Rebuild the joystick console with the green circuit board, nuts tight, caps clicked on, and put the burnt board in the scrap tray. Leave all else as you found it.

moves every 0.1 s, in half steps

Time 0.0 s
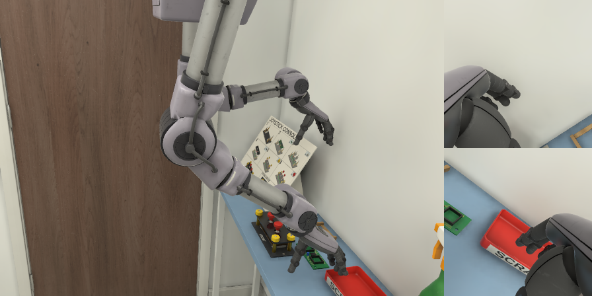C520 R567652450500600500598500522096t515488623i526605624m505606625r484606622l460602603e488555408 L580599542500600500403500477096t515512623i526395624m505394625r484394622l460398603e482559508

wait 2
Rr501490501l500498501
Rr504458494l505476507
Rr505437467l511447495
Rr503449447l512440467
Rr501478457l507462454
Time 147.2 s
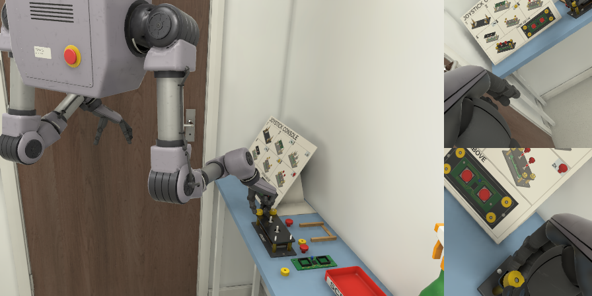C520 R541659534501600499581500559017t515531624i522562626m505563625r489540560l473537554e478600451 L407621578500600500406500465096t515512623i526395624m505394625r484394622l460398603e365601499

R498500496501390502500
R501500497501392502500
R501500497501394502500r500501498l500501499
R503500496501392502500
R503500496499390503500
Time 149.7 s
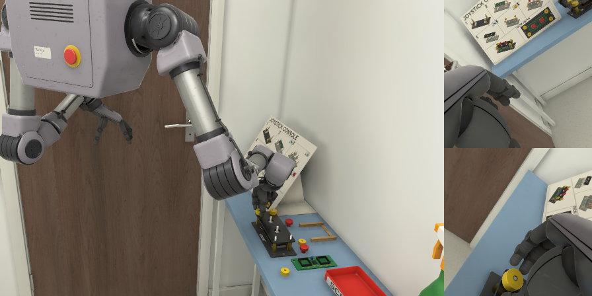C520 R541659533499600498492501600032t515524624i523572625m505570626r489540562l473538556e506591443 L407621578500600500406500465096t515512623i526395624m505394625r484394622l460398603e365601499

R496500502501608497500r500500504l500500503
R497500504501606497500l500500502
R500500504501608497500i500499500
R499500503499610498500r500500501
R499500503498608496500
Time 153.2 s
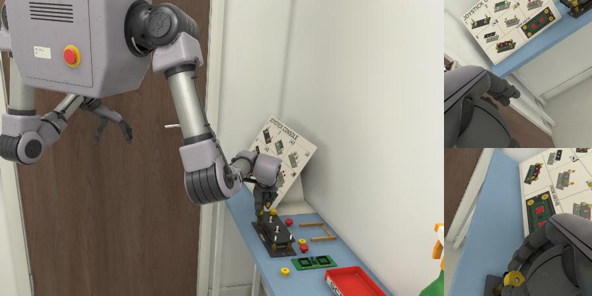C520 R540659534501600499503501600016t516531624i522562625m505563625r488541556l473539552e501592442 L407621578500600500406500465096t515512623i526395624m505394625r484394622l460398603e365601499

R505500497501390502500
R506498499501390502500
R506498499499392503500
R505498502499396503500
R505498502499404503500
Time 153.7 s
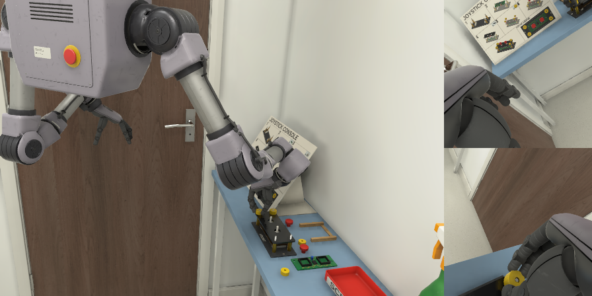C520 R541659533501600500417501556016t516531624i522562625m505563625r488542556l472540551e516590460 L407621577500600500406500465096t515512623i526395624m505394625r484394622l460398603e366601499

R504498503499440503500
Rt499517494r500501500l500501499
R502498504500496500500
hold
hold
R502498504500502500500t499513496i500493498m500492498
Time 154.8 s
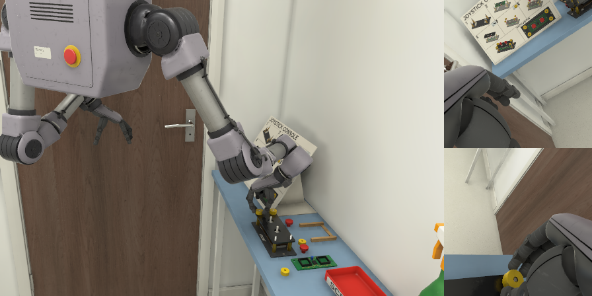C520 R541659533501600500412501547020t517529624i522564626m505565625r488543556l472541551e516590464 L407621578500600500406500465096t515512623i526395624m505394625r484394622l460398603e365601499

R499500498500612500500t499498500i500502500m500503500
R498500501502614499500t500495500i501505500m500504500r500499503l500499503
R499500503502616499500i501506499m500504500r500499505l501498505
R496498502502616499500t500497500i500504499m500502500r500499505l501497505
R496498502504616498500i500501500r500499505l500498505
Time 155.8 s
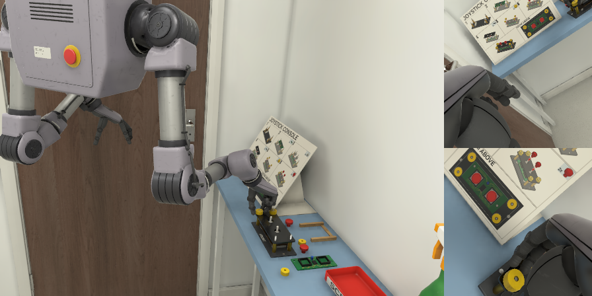C520 R541659534499600500587501549030t515525624i523570625m505570625r489540566l473537559e477601453 L407621577500600500406500465096t515512623i526395624m505394625r484394622l460398603e366601499

R502500504498614496500
R502500504499618498500
R502498504499616498500
R503498501497608499500
R503498501496568500500
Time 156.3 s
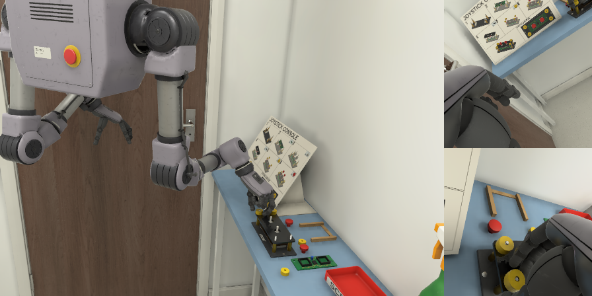C520 R541659534499600502586501448030t515525624i522570625m505570625r489540566l473537559e475602479 L407621578500600500406500465096t515512623i526395624m505394625r484394622l460398603e366601499

hold
R499500498497504499500
R499500498
hold
Rt500501500i500499500m500498500
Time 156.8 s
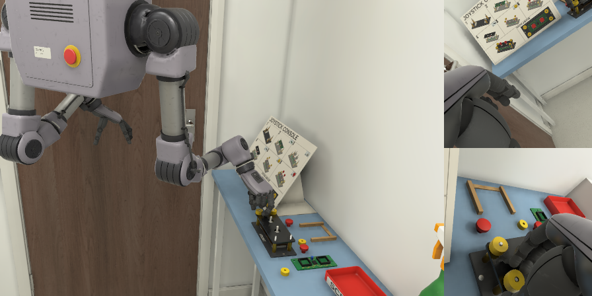C520 R541659534500600500580500440030t515525624i522570625m505570625r489540566l473537559e476602482 L407621578500600500406500465096t515512623i526395624m505394625r484394622l460398603e365601499

Rt500504500i500495500m500495500
R500500500500498500500t500504500m500495500
Rt500504500i500495500m500495500
R500500500500498500500t500504500i500495500m500499500
R500500500500498500500t500504500i500495500
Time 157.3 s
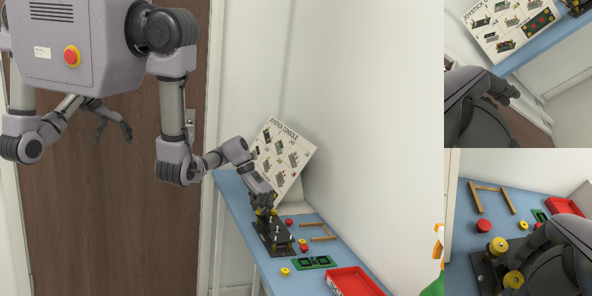C520 R541659534500600500581500441020t515529624i522563626m505565626r489540566l473537559e476602482 L407621578500600500406500465096t515512623i526395624m505394625r484394622l460398603e365601499

R498500501500490500500t501500500i500499500m500498500
R498500501500450500500t501507498i500496498m500494498r500500499
R497500499501408502500t501514495i499493497m500491496r500500497l500500498
R496502497501390502500t501519494i499490497m500489496
R498500496502382499500t500517494m500490496r500500497l500500497
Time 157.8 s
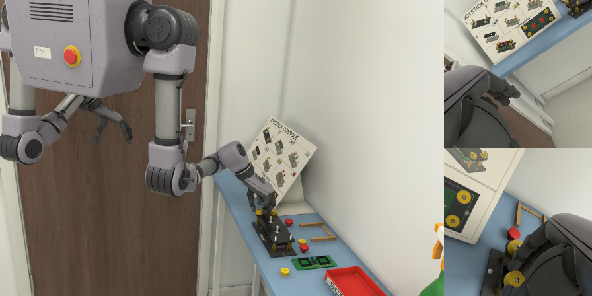C520 R541659534499600499600501505016t516531624i522562625m505564625r489540563l473537557e472603467 L407621578500600500406500465096t515512623i526395624m505394625r484394622l460398603e365601499

R498500496502384499500t500517494m500490496r500500497
R498500496502382499500l500500498
R500500496501386502500r500500497l500500498
R502500495501386502500
R503500496501386502500r500501497l500501498
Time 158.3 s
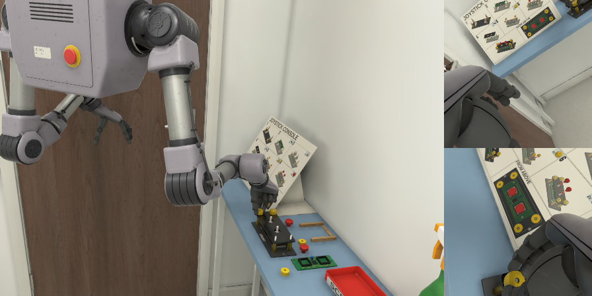C520 R540659534501600499541501591016t516531624i522562625m505563625r489540559l473537554e487597445 L407621578500600500406500465096t515512623i526395624m505394625r484394622l460398603e365601499

R503500496501384502500
R504498495501388502500
R505498497502386504500t499517494r500501499l500501498
R506498499500386504500
R506496499499386503500
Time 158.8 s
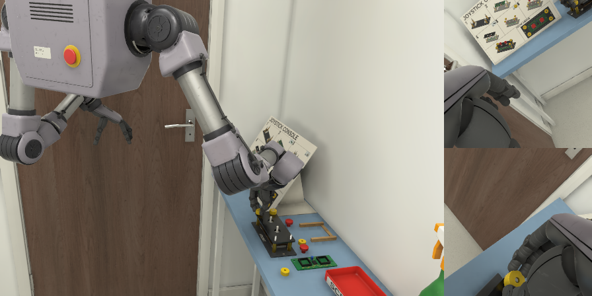C520 R541659533501600500439501579016t515532623i522562625m505564625r488542557l473539551e514589449 L407621577500600500406500465096t515512623i526395624m505394625r484394622l460398603e365601499

R505494502501390502500r500502499l500501499
R505494502499400503500
R504494503499436503500
R502496504499476503500
hold
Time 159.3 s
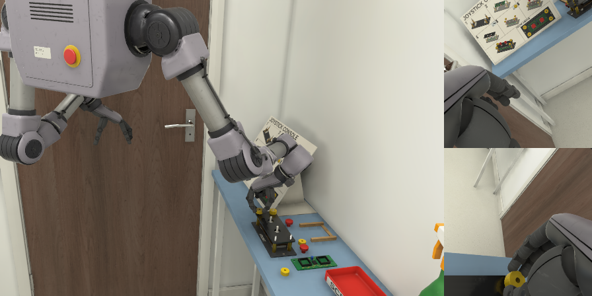C520 R541658533500600501405499532016t514532623i522562625m505564625r488543556l472540551e517590468 L407621577500600500406500465096t515512623i526395624m505394625r484394622l460398603e366601499

hold
R502482504
R499468507499504498500
R496472527499520498500
R488484547500538500500t501514496i500493497m500490496
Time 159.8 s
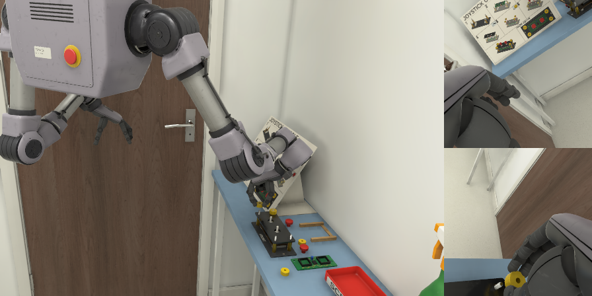C520 R541653537501600500409501541016t514532623i522561625m505564625r488543556l472540551e517590467 L407621578500600500406500465096t515512623i526395624m505394625r484394622l460398603e365601499

R482498557501552502500t501511497i500495498m500491497
R483510554500558500500t501512497i500495498
R486520550500560500500t502515496i500494498m500490496
R485526549500562500500t502517495i500493498
R486534543502560499500t502518494m500489496
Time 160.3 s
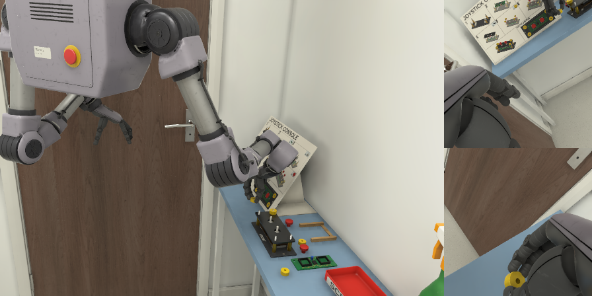C520 R537657551500600499444500583017t514531624i522561625m505564625r488543556l472540551e509595468 L407621578500600500406500465096t515512623i526395624m505394625r484394622l460398603e365601499

R489542535502558499500
R491552522502552499500i499492498
R496556513501542497500
R498548505499524498500
R498532501
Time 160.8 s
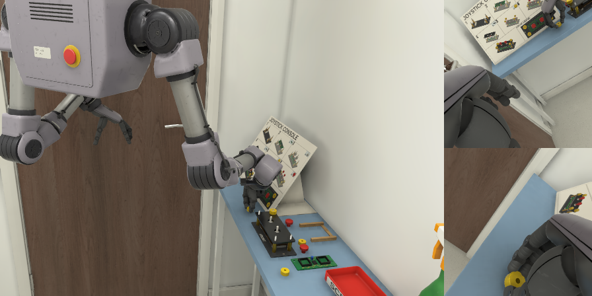C520 R535670556499600500477500597016t514531624i522561625m505564626r488543556l472540551e498599470 L407621578500600500406500465096t515512623i526395624m505394625r484394622l460398603e365601499

R500516500t502514496i500494498m500490496
Rt502511497i500495498m500491496
hold
Rt501512497m500492497
Rt500509498i500496499m500494498
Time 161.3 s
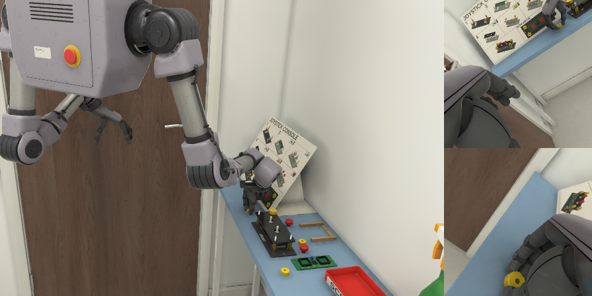C520 R535671556500600500477500597017t515530624i522561625m505563625r488543556l472540551e497599471 L407621578500600500406500465096t515512623i526395624m505394625r484394622l460398603e365601499

Rt500503499i500499500m500498499
Rt500500499i500501500m500501500
Rt500499500
Ri500501500m500501500
Rt500499500i500501500m500501500
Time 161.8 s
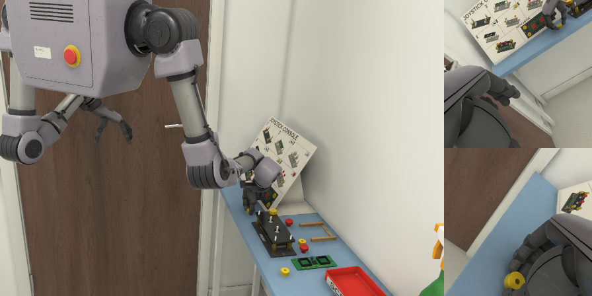C520 R535671556500600500477500597021t515528624i522563625m505565626r488543556l472540551e497599471 L407621578500600500406500465096t515512623i526395624m505394625r484394622l460398603e365601499

Rt500498500i500503500m500503500
Rt500495500i501506500m500505500r500499503l500499502
Rt500496500m500504500r500497506l501498505
Ri500504500r500497506l501498507
R500498500r500498506l500499505
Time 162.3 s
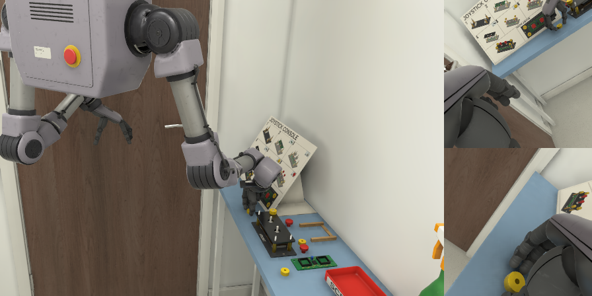C520 R535671556500600500477500597031t515524624i522569625m505570626r489540562l473538557e497599471 L407621578500600500406500465096t515512623i526395624m505394625r484394622l460398603e365601499

R500486500r500500505l500500504
R502474499500506500500r500500503
R504464498500530500500r500500502
R504460495500556500500
R504464491500568500500
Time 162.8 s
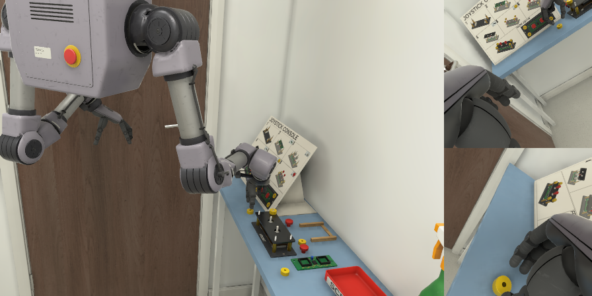C520 R536663555500600500505500600031t515524624i523569625m505570626r489540566l473538559e494600466 L407621578500600500406500465096t515512623i526395624m505394625r484394622l460398603e365601499

R508468489500572500500
R512476489501570497500
R513480486499570498500
R515482485499570498500
R517486485499570498500
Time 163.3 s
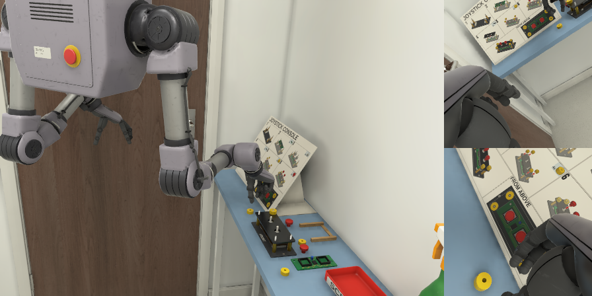C520 R540656551500600500566500575031t515524624i523569625m505570626r489540566l473538559e481602464 L407621578500600500406500465096t515512623i526395624m505394625r484394622l460398603e365601499

R516490483499570498500
R515490485499570498500
R515492485499570498500
R517494485499572498500
R518496482498570501500
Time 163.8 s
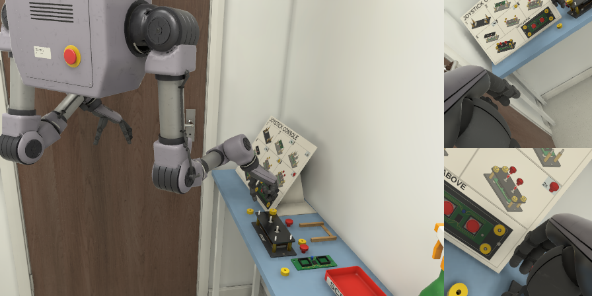C520 R544654547500600500598500519031t515524624i523569625m505570626r489540566l473538559e476603472 L407621578500600500406500465096t515512623i526395624m505394625r484394622l460398603e365601499

R518494482498570501500
R519494481497572499500
R519496481497572499500
R521496480497570499500
R524498476498570501500
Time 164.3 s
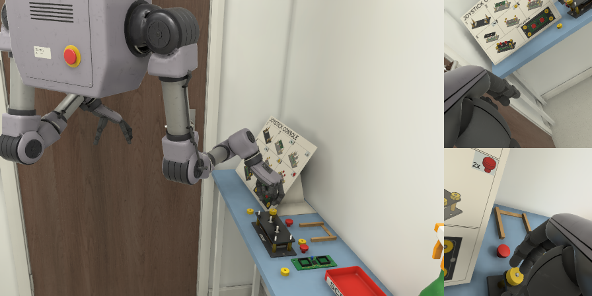C520 R550653541500600500589500454031t515524624i522569625m505570626r489540566l473538559e480602483 L407621578500600500406500465096t515512623i526395624m505394625r484394622l460398603e365601499

R526506475498570501500
R526516475498566501500
R514528484498540501500
R503536494498514501500
R499526498
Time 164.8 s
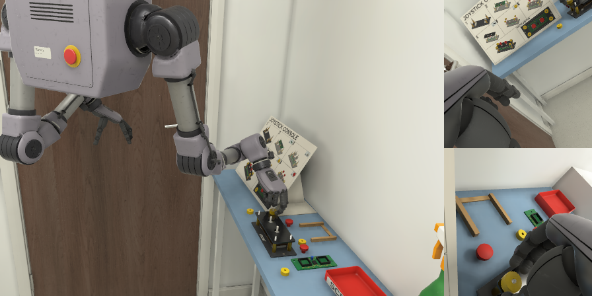C520 R554659537500600500565500424031t515524624i523570625m505570626r489540566l473538559e489599491 L407621578500600500406500465096t515512623i526395624m505394625r484394622l460398603e365601499

hold
R501500502
hold
Rt500501500i500499500m500498499
Rt500504500i500496500m500494499
R500502500500498500500m500495500
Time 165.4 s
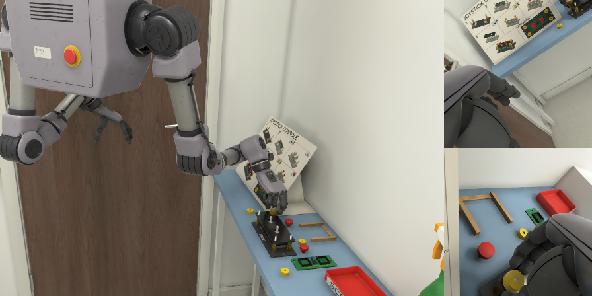C520 R554659537500600500565500424028t515525624i522568625m505568625r489540566l473538559e489599492 L407621578500600500406500465096t515512623i526395624m505394625r484394622l460398603e365601499

R497502499500496500500t500504500i500496500m500496500
Rt500503500i500496500m500501500
R500500500500498500500t500503500i500496500
R501500502500490500500t500503500i500501500
R498500501500456500500t500499500i500499500
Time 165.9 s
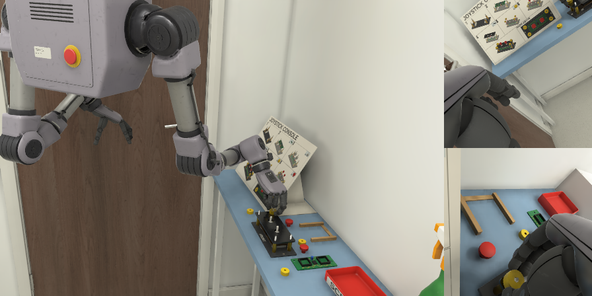C520 R554660537500600500569500427021t515529624i522565625m505567625r489540566l473538559e488599491 L407621578500600500406500465096t515512623i526395624m505394625r484394622l460398603e365601499

R497502499500420500500t501504499i500496499m500497499r500500499
R498502496500402500500t501509498i500494499m500495499r500500497l500500497
R499500498500396500500t501513497i499493498m500493498
R497498499502396499500t501514496i499492498r500500497
R498500496503392501500t501515495i499491497m500494498r500500497l500500498
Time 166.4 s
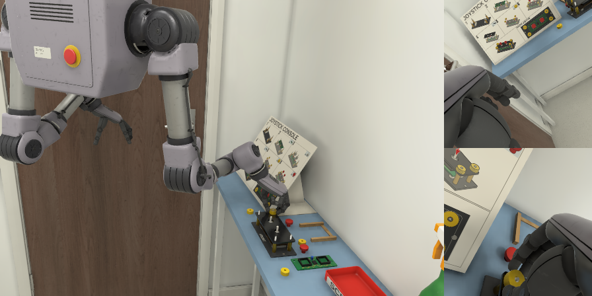C520 R553660537500600499600500506018t515531624i522563625m505565625r489540563l473538557e483602468 L407621578500600500406500465096t515512623i526395624m505394625r484394622l460398603e365601499

R499500498503394501500t501517494m500493497l500500498
R499498498503396501500i499490497r500500497l500500498
R501498497503394501500l500501498
R501498497501394502500r500501497l500501498
R501498497501396502500
